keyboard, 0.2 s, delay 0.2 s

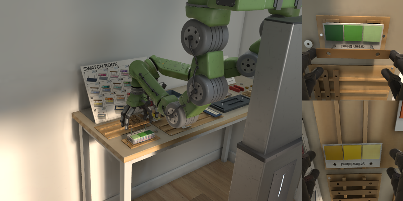R 28 667 1452, 0 100 0, 61 0 -79, 125, tips 18 -70 147, 18 70 147, -18 71 147, -18 -70 147. L -41 639 1249, 0 100 0, -80 0 -61, 117, tips 18 67 146, 18 -66 146, -18 -61 147, -18 62 147. Base. Camera 711, 2 39 92, 100 -4 0

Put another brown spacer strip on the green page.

R> x1 L> f8 x15
